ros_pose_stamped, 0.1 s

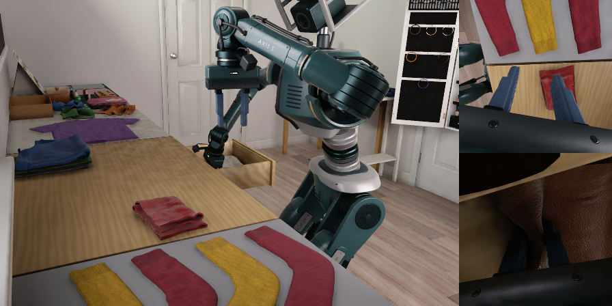R 318 -473 688, 19 -23 -95, 22 -94 27, 23. L 359 328 1125, -1 2 -100, 100 0 -1, 41. Base. Camera 519 1219 1337, -16 -94 -30, -99 17 1
right_pose: {position: {x: 0.3175, y: -0.4729, z: 0.6876}, orientation: {x: 0.981, y: 0.123, z: 0.083, w: 0.126}}
right_gripper: {position: 0.0226}
left_pose: {position: {x: 0.3591, y: 0.3277, z: 1.1252}, orientation: {x: -0.705, y: -0.709, z: -0.003, w: 0.012}}
left_gripper: {position: 0.0410}
base: {forward: 0.0000, left: 0.0000, turn_left: 0.000}

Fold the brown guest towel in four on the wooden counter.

right_pose: {position: {x: 0.3178, y: -0.4762, z: 0.6856}, orientation: {x: 0.982, y: 0.122, z: 0.082, w: 0.122}}
right_gripper: {position: 0.0157}
left_pose: {position: {x: 0.3595, y: 0.3271, z: 1.1252}, orientation: {x: -0.706, y: -0.709, z: -0.003, w: 0.013}}
base: {forward: 0.0000, left: 0.0001, turn_left: 0.000}
